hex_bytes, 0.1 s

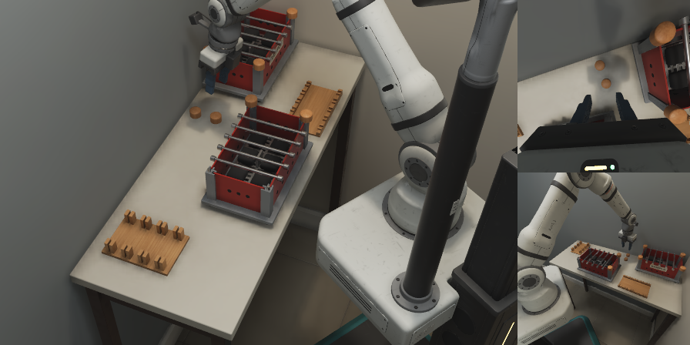R -100 1141 1352, -15 99 4, 57 5 82, 44. Base. Camera 1271, 0 73 68, 100 0 0

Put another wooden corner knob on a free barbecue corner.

88C7F68E580E82771F988800800800
